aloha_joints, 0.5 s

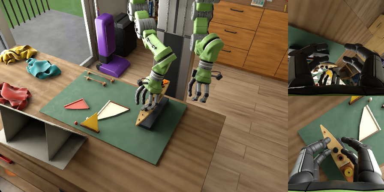R joints -42 17 54 30 119 114 -58, 565 101 158, 36 -21 -91, -51 -86 1, 26, tips 18 -21 146, 18 21 146, -18 21 147, -18 -21 147. L joints 23 -33 63 95 55 -128 -123, 461 312 199, 43 0 -90, 78 50 37, 37, tips 19 27 131, 18 -26 131, -18 -26 131, -18 26 131. Torso joints 758. Base. Camera 1239 441 935, -65 -32 -69, -46 89 1
[0.396, -0.573, 1.108, 1.665, 0.968, -2.230, -2.147, 0.29, 0.019, 0.027, 0.131, 0.018, -0.026, 0.131, -0.018, -0.026, 0.131, -0.018, 0.026, 0.131, -0.729, 0.302, 0.943, 0.519, 2.078, 1.987, -1.018, 0.21, 0.018, -0.021, 0.146, 0.018, 0.021, 0.146, -0.018, 0.021, 0.147, -0.018, -0.021, 0.147, 0.758, 0.000, 0.000, 0.000]

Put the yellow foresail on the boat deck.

[0.396, -0.572, 1.096, 1.667, 0.960, -2.218, -2.156, 0.29, 0.019, 0.027, 0.131, 0.018, -0.026, 0.131, -0.018, -0.025, 0.130, -0.018, 0.026, 0.131, -0.483, 0.341, 0.991, 0.551, 2.188, 2.052, -0.913, 0.21, 0.018, -0.021, 0.146, 0.018, 0.021, 0.146, -0.018, 0.021, 0.147, -0.018, -0.021, 0.147, 0.762, 0.000, 0.000, 0.000]
